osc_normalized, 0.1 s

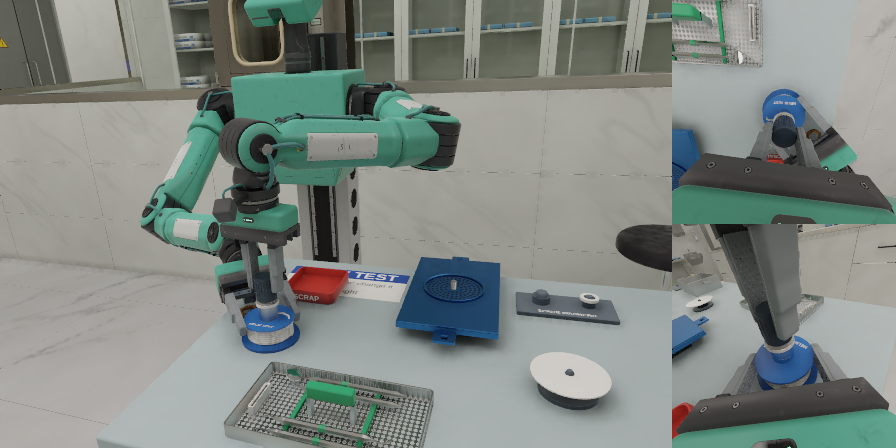R 746 217 31, 66 65 -37, 70 -71 1, 77. L 748 220 97, 0 0 -100, -13 -99 0, 32. Base. Camera 1339 556 419, -89 -32 -33, -33 94 -5

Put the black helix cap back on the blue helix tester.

[0.000, 0.000, 0.000, 0.000, 0.000, 0.000, -0.21, 0.000, 0.000, -0.003, -0.002, 0.002, 0.049, 0.50, 0.000, 0.000, 0.000]
